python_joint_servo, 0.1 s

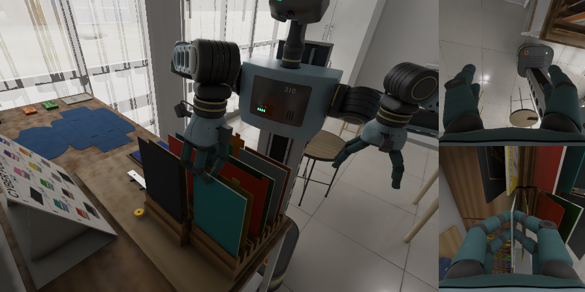R joints 112 1 -93 52 -76 98 61, 554 0 269, 10 -2 -99, -98 18 -10, 0, tips 19 -6 130, 19 8 130, -19 8 131, -19 -6 131. L joints 130 91 -96 141 -63 111 -35, 273 299 233, 0 0 -100, 0 -100 0, 112, tips 19 66 131, 19 -66 131, -19 -66 131, -19 66 131. Torso joints 632. Base. Camera 854 209 576, -72 -42 -55, -53 85 5
right.servo_j([1.952, 0.024, -1.626, 0.908, -1.330, 1.715, 1.068])
right.gripper.move(0.000)
right.move_thumb(0.019, -0.006, 0.130)
right.move_index(0.019, 0.008, 0.130)
right.move_middle(-0.019, 0.008, 0.131)
right.move_ring(-0.019, -0.006, 0.131)
left.servo_j([2.265, 1.593, -1.675, 2.457, -1.101, 1.942, -0.616])
left.gripper.move(0.112)
left.move_thumb(0.019, 0.066, 0.131)
left.move_index(0.019, -0.066, 0.131)
left.move_middle(-0.019, -0.066, 0.131)
left.move_ring(-0.019, 0.066, 0.131)
torso.move(0.632)
base.move(0.000, 0.000, 0.000)

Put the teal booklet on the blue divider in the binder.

right.servo_j([1.983, -0.022, -1.609, 0.800, -1.314, 1.772, 1.016])
right.move_thumb(0.019, 0.016, 0.117)
right.move_index(0.019, -0.025, 0.107)
right.move_middle(-0.019, -0.027, 0.106)
right.move_ring(-0.019, 0.026, 0.106)
left.servo_j([2.265, 1.594, -1.675, 2.458, -1.101, 1.942, -0.616])
